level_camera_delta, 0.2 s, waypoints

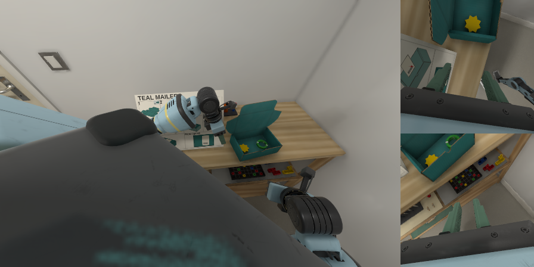R 279 496 180, 19 79 58, 95 -1 -30, 24. L 95 465 398, 33 94 4, 15 -1 -99, 64. Base. Head 40 49. Camera 610, 0 75 66, 100 0 0

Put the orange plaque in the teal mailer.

R500500500500500500500 L377483504496487508500 B500500500 E499500
